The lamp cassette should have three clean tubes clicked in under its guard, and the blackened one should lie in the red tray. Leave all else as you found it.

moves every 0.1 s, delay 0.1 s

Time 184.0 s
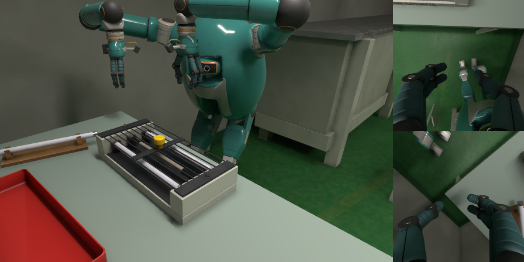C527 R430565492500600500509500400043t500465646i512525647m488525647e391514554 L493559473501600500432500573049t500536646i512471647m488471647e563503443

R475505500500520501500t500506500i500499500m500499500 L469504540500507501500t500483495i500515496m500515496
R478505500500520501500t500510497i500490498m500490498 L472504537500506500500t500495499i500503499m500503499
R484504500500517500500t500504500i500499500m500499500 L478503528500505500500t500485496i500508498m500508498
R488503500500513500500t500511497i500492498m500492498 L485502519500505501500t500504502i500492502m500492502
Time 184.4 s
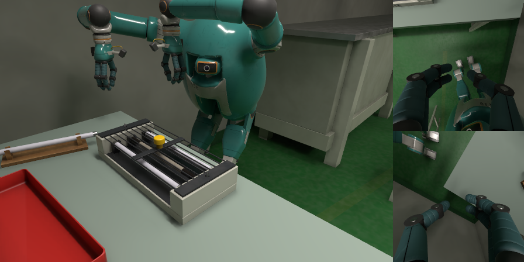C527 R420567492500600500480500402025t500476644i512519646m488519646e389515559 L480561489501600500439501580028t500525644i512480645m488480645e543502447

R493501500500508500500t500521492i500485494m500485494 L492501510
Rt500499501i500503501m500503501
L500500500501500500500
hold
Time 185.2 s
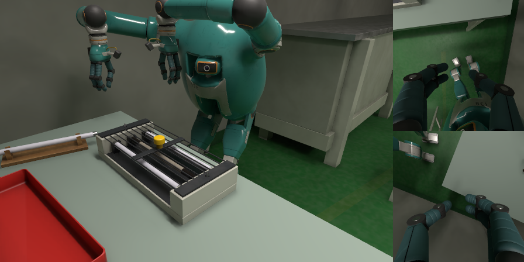C527 R417567492500600500471500404025t500478645i512521647m488521647e389515560 L477561492500600500442500582038t500528645i512473647m488473647e537503448

R500501497500501500500 B531511508
B540515511
B549518513
B554521515
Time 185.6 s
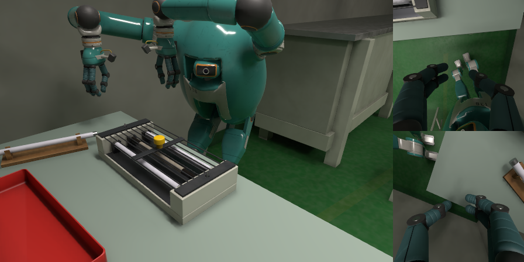C527 R417567474500600500472500404025t500478645i512521647m488521647e387515545 L476561476500600500440500580038t500528645i512473647m488473647e538503436

B559523516
R500501499 L500500499 B562524517
B563524517
B563524517
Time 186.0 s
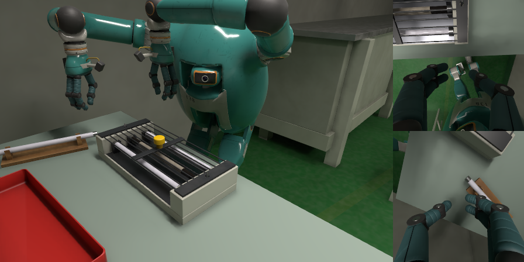C527 R418568441500600500477500403025t500478645i512521647m488521647e384515512 L477561446500600500436500577038t500528645i512473647m488473647e540503411

B560523516
B556521515
B551519514
B545517512
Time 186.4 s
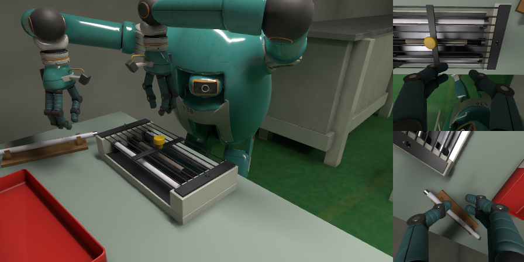C527 R419568409500600500482500402025t500478645i512521647m488521647e382515477 L478561417500600500433500574038t500528645i512473647m488473647e543503384

B537514510
B526510508
B516506505
hold
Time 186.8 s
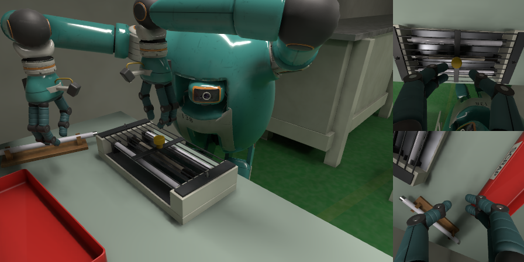C527 R421568390500600500485500401025t500478645i512521647m488521647e382516455 L480561400500600501430499572038t500528645i512473647m488473647e546503367

hold
hold
hold
hold
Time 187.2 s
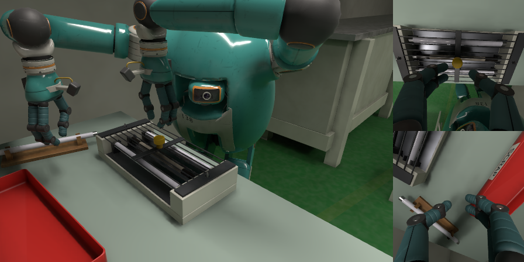C527 R421568390500600500485500401025t500478645i512521647m488521647e382515454 L480561400500600500430500572038t500528645i512473647m488473647e546503366

L500504499
L500509500
L500517499500499500500
L500522498
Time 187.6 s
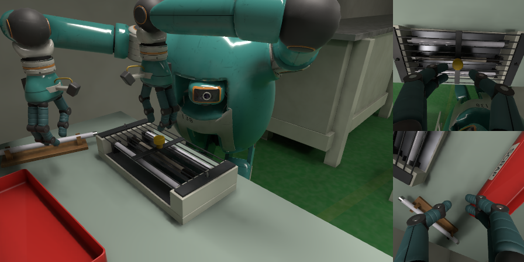C527 R421568390500600500485500401025t500478645i512521647m488521647e382515454 L480564400500600500430500572038t500528645i512473647m488473647e546504365

L500523499
L500521500
L500517500
L500511499
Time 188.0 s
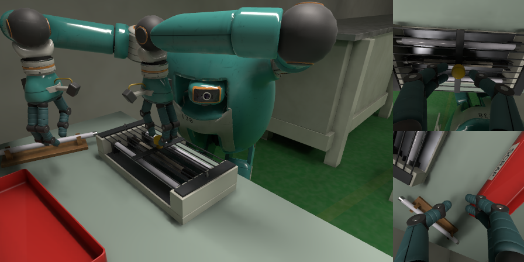C527 R421568390500600500485500401025t500478645i512521647m488521647e382515454 L480573399500600500430500571038t500528645i512473647m488473647e546509364

L500506500
L500502500
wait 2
Lt500495500i500505500m500505500
hold
